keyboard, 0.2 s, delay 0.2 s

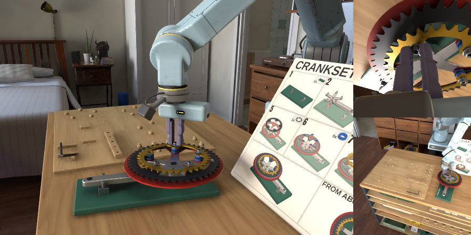R -5 237 623, 1 100 1, 93 0 -37, 9. Base. Camera 1156, 0 29 96, 100 -1 0

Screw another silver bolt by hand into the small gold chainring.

> d2 e21 x2
